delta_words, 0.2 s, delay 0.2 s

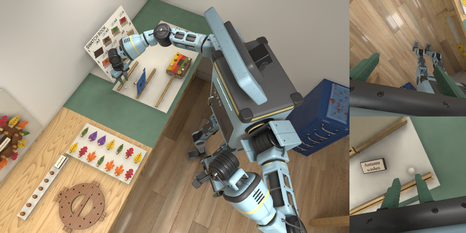R -252 1249 883, 14 98 -10, -63 2 -77, 30. L 191 891 187, 0 100 0, -29 0 96, 110. Base. Camera 2120, 5 89 45, 100 -6 0

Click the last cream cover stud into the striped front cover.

R left 3 down 7 near 8 tipaway 0 L away 1 B500500500
